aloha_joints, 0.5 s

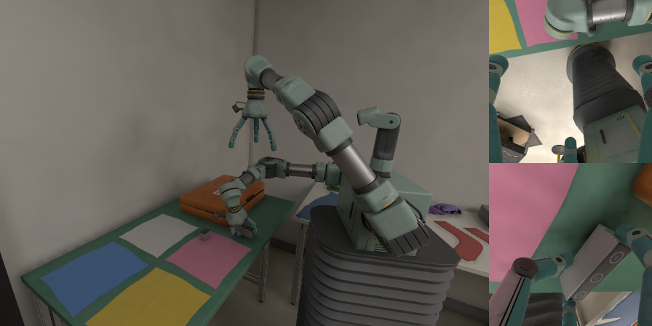R joints 90 13 -98 81 -133 126 -42, 505 -97 33, -15 -31 -94, -39 -85 34, 72, tips 0 -4 144, 56 31 148, -56 30 149. L joints 142 0 -108 51 -95 143 -94, 453 0 465, 0 0 -100, 0 -100 0, 142, tips 0 82 147, 71 -41 147, -71 -41 147. Torso joints 332. Base. Camera 366 775 622, 14 -95 -28, -99 -16 4
[2.470, -0.003, -1.887, 0.883, -1.659, 2.488, -1.646, 1.00, 0.000, 0.082, 0.147, 0.071, -0.041, 0.147, -0.071, -0.041, 0.147, 1.563, 0.222, -1.717, 1.408, -2.318, 2.205, -0.731, 0.51, 0.000, -0.004, 0.144, 0.056, 0.031, 0.148, -0.056, 0.030, 0.149, 0.332, 0.000, 0.000, 0.000]

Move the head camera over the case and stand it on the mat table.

[2.470, -0.002, -1.887, 0.883, -1.659, 2.488, -1.645, 1.00, 0.000, 0.082, 0.147, 0.071, -0.041, 0.147, -0.071, -0.041, 0.147, 1.549, 0.220, -1.721, 1.402, -2.323, 2.193, -0.726, 0.40, 0.000, -0.005, 0.144, 0.049, 0.028, 0.149, -0.049, 0.028, 0.149, 0.332, 0.000, 0.000, 0.000]
